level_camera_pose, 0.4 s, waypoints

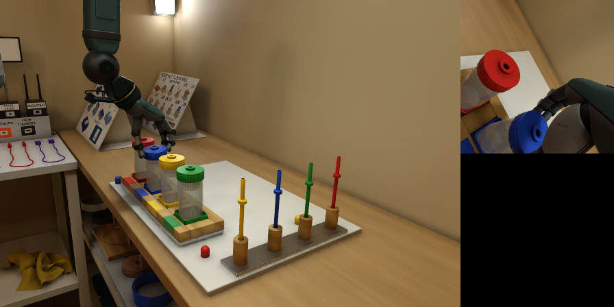R -187 262 864, 14 98 -11, 64 0 77, 60, tips 15 10 124, 21 84 125, 4 85 125. Base. Camera 418, 1 30 96, 100 -2 0
R453566466514598489564500577060t500500500i500500500m500500500 B500500500

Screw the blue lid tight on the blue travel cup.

R453566466514598489564500577040t500509500i500495500m500494500
